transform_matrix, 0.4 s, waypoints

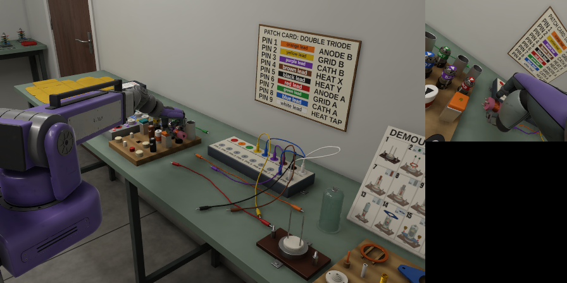R 683 180 109, 23 -8 -97, 91 -34 24, 6, tips 16 27 122, 16 65 123, 7 32 71, -8 28 65, -17 31 57. Base. Camera -275 -760 708, 70 57 -43, 63 -78 1
matrix: 0.353 0.908 0.225 0.683 0.935 -0.344 -0.081 0.180 0.004 0.240 -0.971 0.109; gripper: 0.006; thumb: 0.016 0.027 0.122; index: 0.016 0.065 0.123; middle: 0.007 0.032 0.071; ring: -0.008 0.028 0.065; little: -0.017 0.031 0.057
base: 0.000 0.000 0.000

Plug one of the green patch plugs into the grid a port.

matrix: 0.356 0.907 0.226 0.684 0.935 -0.345 -0.086 0.168 0.000 0.242 -0.970 0.041; gripper: 0.000; thumb: 0.016 0.036 0.119; index: 0.017 0.055 0.121
